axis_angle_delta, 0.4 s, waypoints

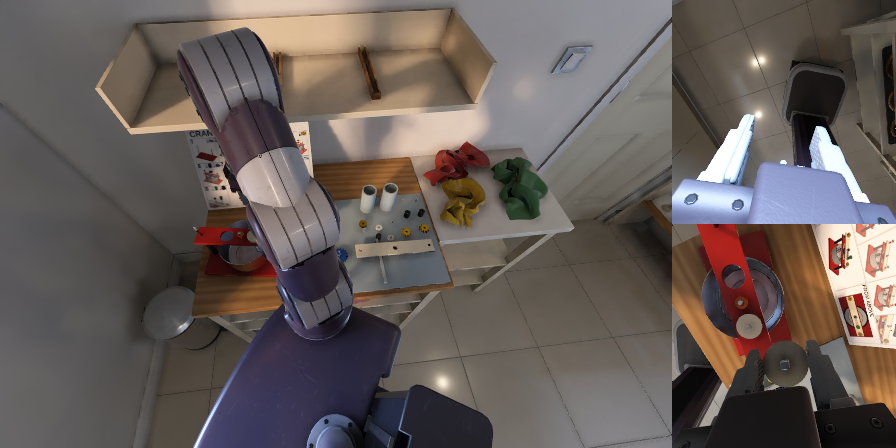R 369 -402 298, 18 -6 -98, 29 -95 12, 46. L 261 249 293, 0 0 -100, 0 -100 0, 60. Base. Head -67 58. Camera -31 -64 892, 21 -49 -85, -92 -40 0

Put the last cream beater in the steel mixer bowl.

right position: 7.2 7.1 0.7; rotation: 0.48 -0.41 0.78 27.2; gripper: 3.6
left position: 0.0 0.0 0.0
base: 0.0 0.0 0.0
head: 0.1 0.0
